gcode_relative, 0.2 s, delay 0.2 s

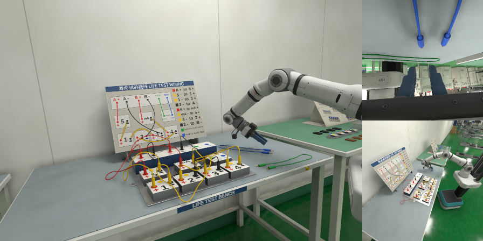R 521 -265 68, -82 -3 -57, 4 -100 -1, 23. Base. Camera 225 874 421, 58 -79 -19, -81 -58 -7

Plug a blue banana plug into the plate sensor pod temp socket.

G91 G1 X-0.7 Y-0.6 Z-14.3
